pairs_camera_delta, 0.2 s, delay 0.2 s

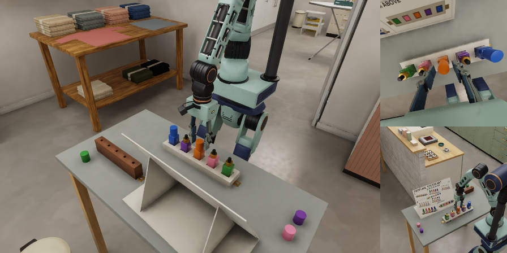R 37 56 944, -2 82 58, -77 -38 51, 53. Base. Camera 701, 2 -81 -58

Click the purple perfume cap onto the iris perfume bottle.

position x=+1 y=-12 z=-9 grip=-1
